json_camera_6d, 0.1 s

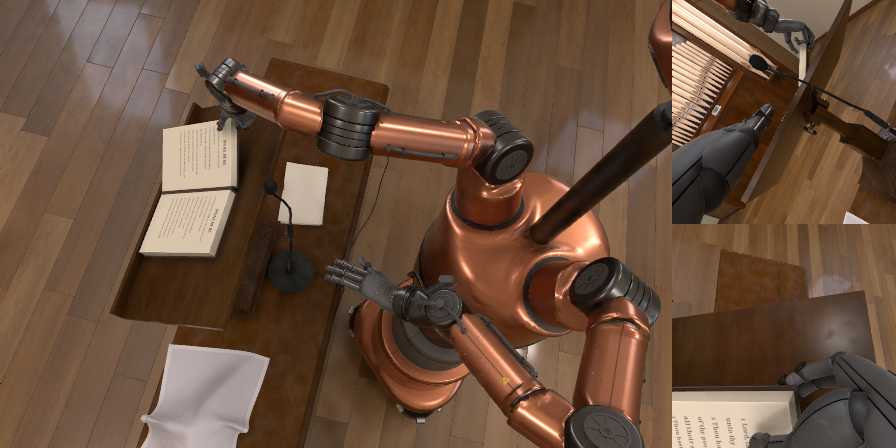R -248 -227 1311, -56 46 69, 67 -25 70, 30, tips 12 19 105, 20 62 106, 5 60 105, -8 34 56. L 57 137 1135, -33 30 90, 79 61 8, 26, tips 47 -87 62, 23 -122 80, 3 -129 86, -15 -121 81. Camera 2467, 7 -37 -93
{"right": {"position": [-0.248, -0.227, 1.311], "rotation": [-0.497, -0.852, 0.167, 0.666, -0.251, 0.702], "gripper": 0.030, "thumb": [0.012, 0.019, 0.105], "index": [0.020, 0.062, 0.106], "middle": [0.005, 0.060, 0.105], "ring": [-0.008, 0.034, 0.056]}, "left": {"position": [0.057, 0.137, 1.135], "rotation": [0.519, -0.735, 0.437, 0.790, 0.607, 0.082], "gripper": 0.026, "thumb": [0.047, -0.087, 0.062], "index": [0.023, -0.122, 0.080], "middle": [0.003, -0.129, 0.086], "ring": [-0.015, -0.121, 0.081]}}

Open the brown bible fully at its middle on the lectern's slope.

{"right": {"position": [-0.239, -0.224, 1.323], "rotation": [-0.444, -0.860, 0.252, 0.705, -0.161, 0.690], "gripper": 0.028, "thumb": [0.012, 0.019, 0.105], "index": [0.020, 0.058, 0.105], "middle": [0.005, 0.059, 0.105], "ring": [-0.008, 0.034, 0.055]}, "left": {"position": [0.057, 0.138, 1.134], "rotation": [0.519, -0.735, 0.437, 0.790, 0.607, 0.082], "gripper": 0.026, "thumb": [0.046, -0.087, 0.063], "index": [0.023, -0.122, 0.080], "middle": [0.003, -0.129, 0.086], "ring": [-0.015, -0.122, 0.081]}}
